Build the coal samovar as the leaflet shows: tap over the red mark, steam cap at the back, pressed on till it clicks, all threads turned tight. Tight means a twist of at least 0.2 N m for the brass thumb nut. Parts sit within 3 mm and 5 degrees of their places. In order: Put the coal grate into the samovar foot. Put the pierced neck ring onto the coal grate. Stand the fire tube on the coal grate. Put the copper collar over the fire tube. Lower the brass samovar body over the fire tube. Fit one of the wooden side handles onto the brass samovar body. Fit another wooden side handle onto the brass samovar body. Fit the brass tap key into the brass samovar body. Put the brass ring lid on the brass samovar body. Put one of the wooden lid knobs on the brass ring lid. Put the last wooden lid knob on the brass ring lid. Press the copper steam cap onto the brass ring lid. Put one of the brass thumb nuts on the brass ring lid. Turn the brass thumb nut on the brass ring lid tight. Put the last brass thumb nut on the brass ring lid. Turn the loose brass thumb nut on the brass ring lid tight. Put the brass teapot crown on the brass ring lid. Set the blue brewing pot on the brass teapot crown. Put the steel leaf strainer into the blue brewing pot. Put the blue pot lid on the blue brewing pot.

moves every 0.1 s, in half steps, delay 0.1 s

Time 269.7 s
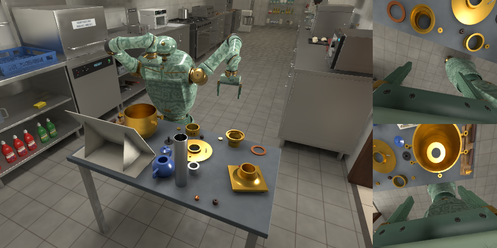C531 R450617567500600501406500534110e386576597 L562637552500600500406500534110e575571622

hold
R501494502 L499494502
R501482504e504482509 L501484502e505486503
R501468504e506466516 L501468504498500499500e507470504
R502456507498500501500e509454521 L503456505e507456504
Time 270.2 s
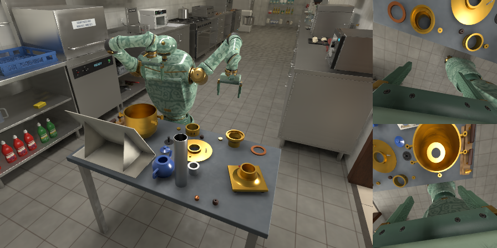C531 R450615567500600501406499534110e387575598 L562635552500600500406500534110e575570622

R501448504e511450521 L501448504e503452503
R500448500e511452521 L499450502499500502500e504452501
R500452500e509454519 L500452500e506454502
R499456502e508456517 L500456500e509456498
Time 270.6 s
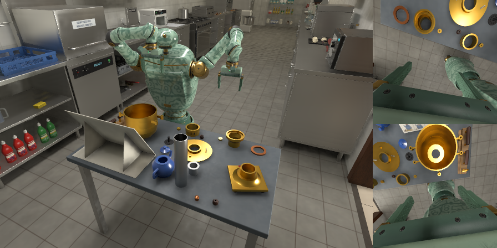C531 R450603568499600500406499534110e390562604 L562623553499600499406500534110e576558623

R499458502e506458516 L499458502e509458498
R500460500e509458515 L499460502e509458498
R500458500e509458515 L500458500e507458498
R500458500e509458515 L500458500e507458498
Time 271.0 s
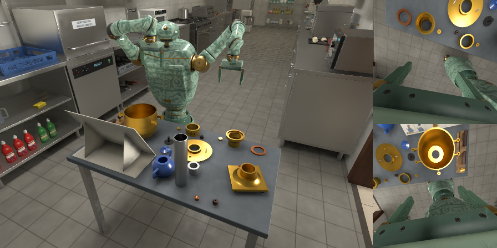C531 R450595568499600500406499534110e391555606 L562615553499600499406500534110e578551623

R498460499e509458515 L500460500e507458496
R498460499e507458512 L498460499e508460494
R499464498e508462510 L499462498e508460492
R499472498e504466507 L501472498501500498500e511464490
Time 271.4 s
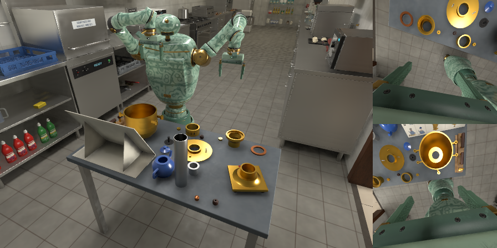C531 R450585567499600500406499534110e393544610 L562605552499600499406500534110e580539622

R499486498501500498500e501480502 L500486500e508480492
L498496499
L498500499
hold
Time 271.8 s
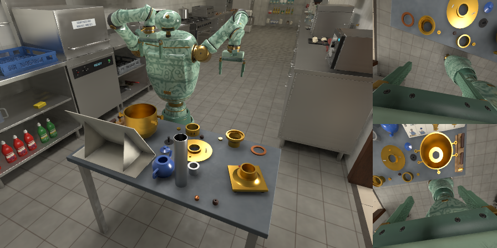C531 R450584567500600501406500534110e393542610 L561604552500600500406500534110e581537620

hold
hold
L502498501
L507502504501502502500
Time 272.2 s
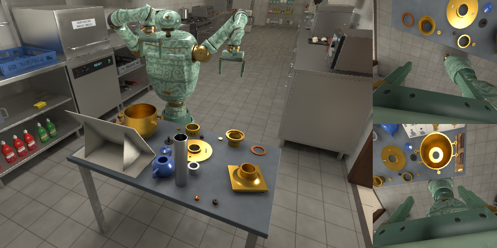C531 R450584567500600501406500534110e393541610 L562604552500600499406500534110e581537621

L516508510502506507500e530530506
L525518515504510509500e550554507
L529528516505516512500e559572503
L526536513505522512500e561588497
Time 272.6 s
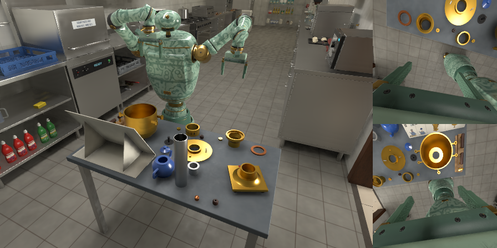C531 R450584567500600500406500534110e393541610 L566607555493600502409493541110e590547622

R500500500 L519544507506530510500e560602485
L509550496504538507500e552612468
L498550483503544505500e540614450
L485544469499548502500e524606438
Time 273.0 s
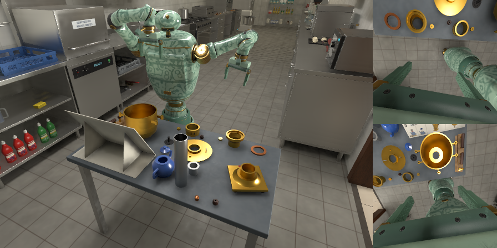C531 R450584567500600500406500534110e393542610 L569617554488599507424486563110e601570616

L476532458495550497500e509592428
L469520453492548492500e496576422
L468510450488542489500e488554429
L470500455488536489500e483536438
